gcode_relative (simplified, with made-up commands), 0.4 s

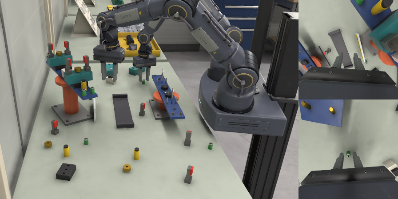R 449 -224 880, -1 0 -100, 87 50 0, 29. L 552 140 1032, 0 0 -100, 99 -15 0, 33. Base. Camera 305 1297 1536, 7 -89 -45, -99 -10 4

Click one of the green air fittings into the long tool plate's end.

T1 G91 G1 X0.0 Y0.0 Z0.0 A0.0 B0.0 C0.0 S2.5
